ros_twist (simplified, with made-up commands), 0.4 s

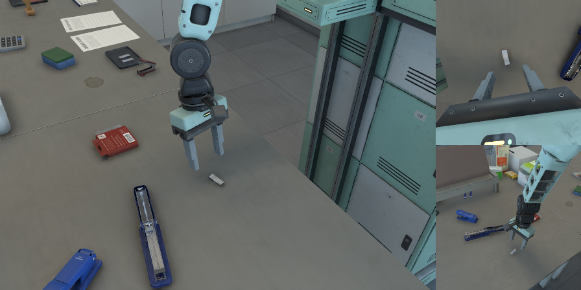R 655 43 55, -4 17 -98, 97 23 0, 60. Camera 958 612 599, -39 -68 -62, -86 50 0

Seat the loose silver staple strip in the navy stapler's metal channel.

twist: {linear: {x: -0.024, y: 0.074, z: -0.054}, angular: {x: -0.01, y: 0.01, z: -0.04}}
gripper: {position: 0.020}
